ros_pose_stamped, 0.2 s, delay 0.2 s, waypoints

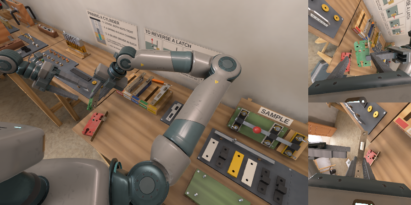R 464 -23 1006, 0 67 -74, -4 -74 -67, 22. L 487 47 1020, 0 -71 -70, 0 -70 71, 88. Base. Camera -21 -252 1537, 62 -5 -78, -9 -100 -1
right_pose: {position: {x: 0.4640, y: -0.0230, z: 1.0058}, orientation: {x: -0.933, y: 0.019, z: 0.009, w: 0.358}}
right_gripper: {position: 0.0217}
left_pose: {position: {x: 0.4865, y: 0.0470, z: 1.0196}, orientation: {x: 0.923, y: -0.001, z: 0.000, w: 0.385}}
left_gripper: {position: 0.0877}
base: {forward: 0.0000, left: 0.0000, turn_left: 0.000}

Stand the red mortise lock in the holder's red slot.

right_pose: {position: {x: 0.5039, y: -0.1371, z: 1.0058}, orientation: {x: -0.961, y: 0.153, z: 0.021, w: 0.230}}
right_gripper: {position: 0.0002}
left_pose: {position: {x: 0.4853, y: 0.0551, z: 1.0256}, orientation: {x: 0.924, y: -0.004, z: 0.000, w: 0.382}}
left_gripper: {position: 0.0869}
base: {forward: -0.0001, left: -0.0003, turn_left: 0.000}
